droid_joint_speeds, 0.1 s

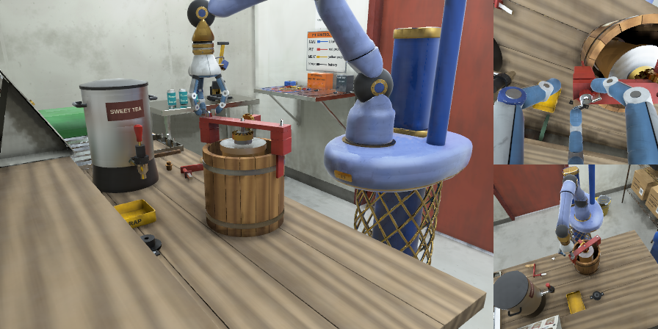R joints 37 26 8 85 -4 69 -105, 483 -257 1089, 0 0 -100, 23 97 0, 48, tips 0 -31 147, 27 16 147, -28 17 147. Torso joints 576. Base. Camera 1057 656 1266, -59 -75 -31, -78 62 -2

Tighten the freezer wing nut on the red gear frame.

[0.02, -0.01, 0.00, 0.02, 0.05, -0.02, 0.05, 0.68, 0.000, 0.015, 0.000, -0.019, -0.013, 0.004, 0.014, -0.008, 0.000, 0.000, 0.000, 0.000, 0.00]
